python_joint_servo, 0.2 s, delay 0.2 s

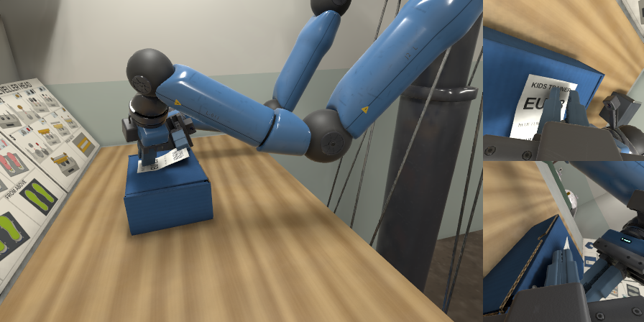R joints 6 21 80 82 -100 -154, 548 -43 119, -6 99 -16, 28 17 94, 0. L joints -12 33 86 30 -99 41, 630 -19 113, 17 -55 -82, 26 -78 57, 12. Torso joints 654. Base. Camera 576 614 322, -23 -91 -35, -96 26 -3
right.servo_j([0.098, 0.367, 1.390, 1.436, -1.752, -2.684])
right.gripper.move(0.000)
left.servo_j([-0.216, 0.577, 1.500, 0.529, -1.720, 0.714])
left.gripper.move(0.012)
torso.move(0.654)
base.move(0.000, 0.000, 0.000)

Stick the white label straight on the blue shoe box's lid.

right.servo_j([0.100, 0.370, 1.391, 1.435, -1.753, -2.692])
right.gripper.move(0.011)
left.servo_j([-0.217, 0.576, 1.490, 0.524, -1.714, 0.713])
left.gripper.move(0.013)
